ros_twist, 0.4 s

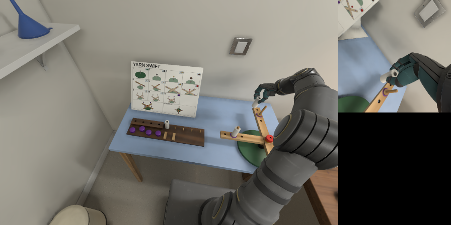R 555 -174 220, -1 1 -100, 98 22 -1, 16, tips 13 25 104, 18 53 106, 3 54 106. Base. Camera 16 171 682, 64 11 -76, 17 -99 0

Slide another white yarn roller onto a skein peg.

twist: {linear: {x: 0.028, y: -0.118, z: 0.038}, angular: {x: -0.01, y: -0.02, z: -0.10}}
gripper: {position: 0.001}
thumb: {thumb_x: 0.000, thumb_y: 0.000, thumb_z: 0.000}
index: {index_x: 0.000, index_y: 0.000, index_z: 0.000}
middle: {middle_x: 0.000, middle_y: 0.000, middle_z: 0.000}
cmd_vel: {linear: {x: 0.000, y: 0.000}, angular: {z: 0.000}}
